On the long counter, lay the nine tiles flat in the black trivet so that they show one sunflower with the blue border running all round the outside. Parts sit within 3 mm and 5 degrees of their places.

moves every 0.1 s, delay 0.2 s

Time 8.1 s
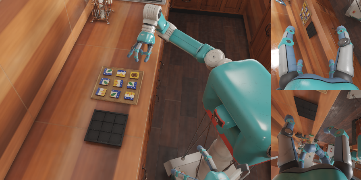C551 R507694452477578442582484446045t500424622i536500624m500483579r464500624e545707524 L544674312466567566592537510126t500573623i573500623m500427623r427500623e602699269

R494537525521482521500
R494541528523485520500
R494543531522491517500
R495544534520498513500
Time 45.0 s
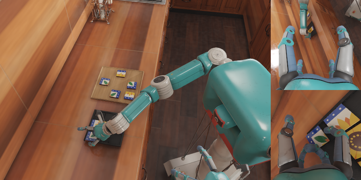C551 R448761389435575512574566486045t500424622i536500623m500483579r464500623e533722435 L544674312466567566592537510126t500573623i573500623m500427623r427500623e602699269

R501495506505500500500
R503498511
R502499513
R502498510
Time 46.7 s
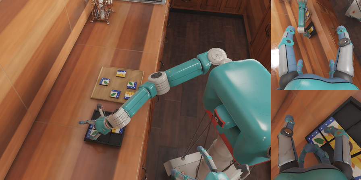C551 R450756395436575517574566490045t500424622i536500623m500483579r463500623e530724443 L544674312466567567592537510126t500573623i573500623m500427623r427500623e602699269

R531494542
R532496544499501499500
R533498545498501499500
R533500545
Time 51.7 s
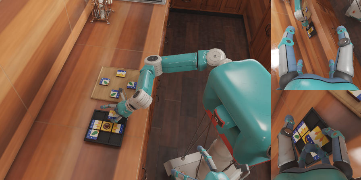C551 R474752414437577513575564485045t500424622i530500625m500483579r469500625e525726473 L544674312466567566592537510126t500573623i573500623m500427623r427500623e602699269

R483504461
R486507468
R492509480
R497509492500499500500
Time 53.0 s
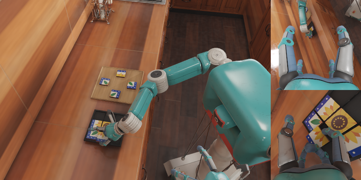C551 R462757386436576511575565487045t500424622i530500625m500483579r469500625e528723445 L544674312466567566592537510126t500573623i573500623m500427623r427500623e602699269

R501504499
R502502500
R502500500
R501499501
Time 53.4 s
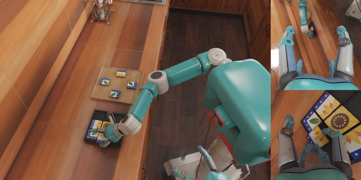C551 R462760386436576512575565486045t500424622i530500625m500483579r469500625e529724444 L544674312466567566592537510126t500573623i573500623m500427623r427500623e602699269

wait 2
R501498500
Ri506500500r495500500
Ri507500500r493500500
Rr493500500
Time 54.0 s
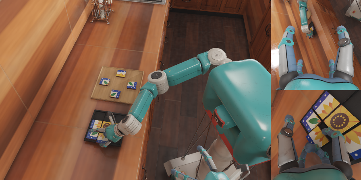C551 R462760386436576512575565486045t500424622i530500625m500483579r469500625e529724444 L544674312466567566592537510126t500573623i573500623m500427623r427500623e602699269

Ri505500499r496500499
Ri501500499r500500499
Ri500500499
Ri499500499r501500499
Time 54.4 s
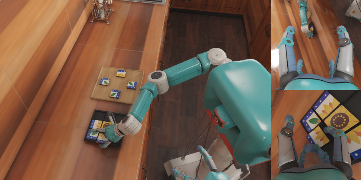C551 R462760386436576512575565486045t500424622i537500625m500483579r462500625e529724444 L544674312466567566592537510126t500573623i573500623m500427623r427500623e602699269

hold
Ri500500499
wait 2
R500498500503500500500
R500497501506500499500
R501497506505500499500
R502498511
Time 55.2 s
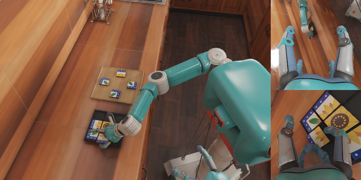C551 R462760386437576514575565488045t500424622i536500623m500483579r464500624e529724443 L544674312466567566592537510126t500573623i573500623m500427623r427500623e602699269

R502498512
R503498510
R503499506
R501499503
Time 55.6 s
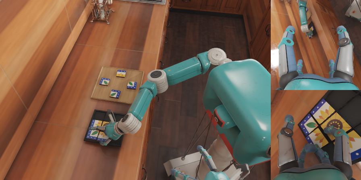C551 R462760390437576517576565490045t500424622i536500623m500483579r463500624e528724445 L544674312466567566592537510126t500573623i573500623m500427623r427500623e602699269

R501498502
R501498501
hold
hold
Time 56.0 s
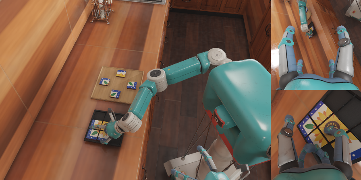C551 R462760391437576516576565490045t500424622i536500623m500483579r463500624e528724448 L544674312466567566592537510126t500573623i573500623m500427623r427500623e602699269

R501494500
R501489501
R504484508
R508483518
R513486531499500500500
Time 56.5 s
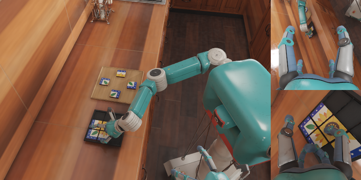C551 R463757392437576517576565490045t500424622i536500623m500483579r463500624e528723448 L544674312466567567592537510126t500573623i573500623m500427623r427500623e602699269

R517490541499499500500
R519493546499499500500
R520495547
R520497547499500500500
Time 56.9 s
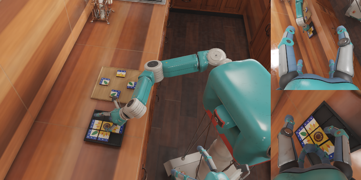C551 R468752406437576515576565490045t500424622i536500623m500483579r463500624e525724463 L544674312466567567592537510126t500573623i573500623m500427623r427500623e602699269

R520498546499499500500
R520499546
R520499547
R519500546499499500500
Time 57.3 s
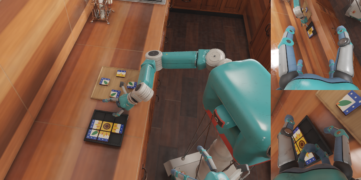C551 R477751427436576513576565490045t500424622i536500623m500483579r463500624e527727486 L544674312466567567592537510126t500573623i573500623m500427623r427500623e602699269

R519501546
R520501547
R520502546499500500500
R519504545498499500500
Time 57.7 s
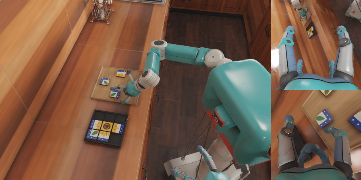C551 R485752447436576511575565490045t500424622i536500623m500483579r463500624e534727508 L544674312466567567592537509126t500573623i573500623m500427623r427500623e602699269

R518506545
R516508540
R514510532e532488528
R509511519
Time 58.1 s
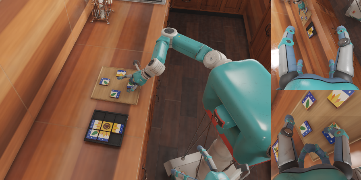C551 R492754465436576509576565490045t500424622i536500623m500483579r463500624e550721528 L544674312466567567592537509126t500573623i573500623m500427623r427500623e602699269

R504510509500500500500
R501506503
hold
hold
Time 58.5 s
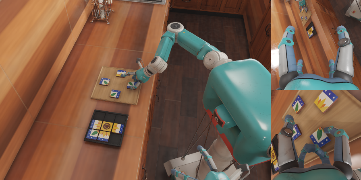C551 R496759474436576509576565489045t500424622i536500623m500483579r463500624e559718536 L544674312466567567592537510126t500573623i573500623m500427623r427500623e602699269

hold
hold
R501504501499500500500
R501508501
R501508501
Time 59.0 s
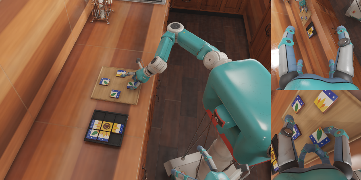C551 R496760474436576509576565489045t500424622i536500623m500483579r463500624e559718536 L544674312466567566592537510126t500573623i573500623m500427623r427500623e602699269

R501506500
R501504500
R501502500
hold
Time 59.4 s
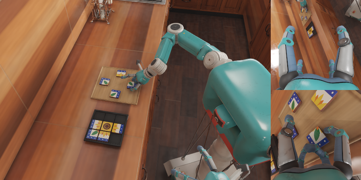C551 R496764475436576508576564489045t500424622i536500623m500483579r463500624e560720536 L544674312466567566592537510126t500573623i573500623m500427623r427500623e602699269

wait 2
Ri495500501r505500501
hold
Ri495500501r505500501
Ri494500500r507500500
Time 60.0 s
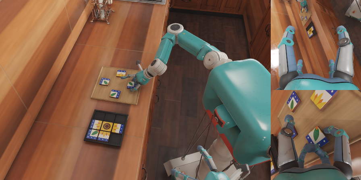C551 R496764475436576509576564489045t500424622i536500623m500483579r463500624e560720536 L544674312466567566592537510126t500573623i573500623m500427623r427500623e602699269

Ri493500500r507500499
Ri493500499r508500499
Ri492500499
Rr508500499
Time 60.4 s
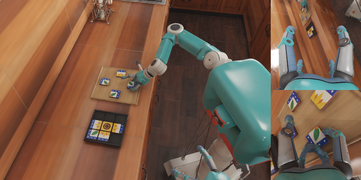C551 R496764475436576508576564489045t500424622i531500625m500483579r469500625e560720536 L544674312466567566592537510126t500573623i573500623m500427623r427500623e602699269

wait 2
R500490497
R498481490
R495478475
R492481461
R489485452500501500500
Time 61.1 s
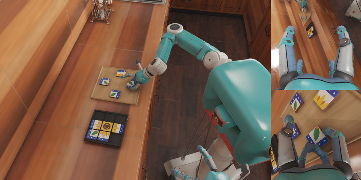C551 R496761473436576508576564489045t500424622i531500625m500483579r469500626e558720535 L544674312466567566592537510126t500573623i573500623m500427623r427500623e602699269

R488488448
R489490448500501500500
R490492448
R490494448e474500449
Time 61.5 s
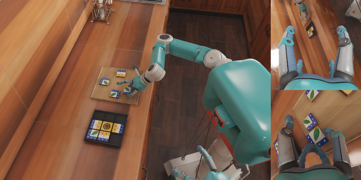C551 R491754453436577509576564488045t500424622i531500625m500483579r469500626e541727518 L544674312466567566592537510126t500573623i573500623m500427623r427500623e602699269

R489495449500501501500e478492452
R489496449e482492450
R489496448499501500500
R489497448
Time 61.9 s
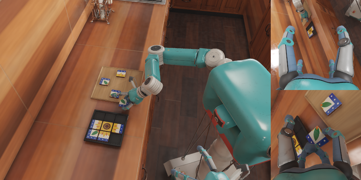C551 R486752430436576510575564488045t500424622i531500625m500483579r469500626e529727495 L544674312466567566592537510126t500573623i573500623m500427623r427500623e602699269

R489498448
R490500449500501500500
R490502449
R491504454
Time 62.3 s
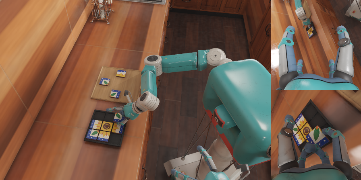C551 R481752407437577511576564486045t500424622i531500625m500483579r469500626e525725472 L544674312466567566592537510126t500573623i573500623m500427623r427500623e602699269

R492506461
R495508476
R498508489
R499505496
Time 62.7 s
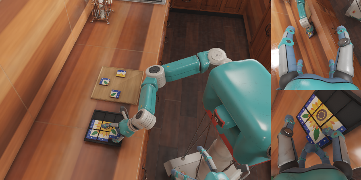C551 R477754387437577512576564486045t500424622i531500625m500483579r469500626e527723451 L544674312466567566592537510126t500573623i573500623m500427623r427500623e602699269

R500502499
hold
hold
R501498501500501500500
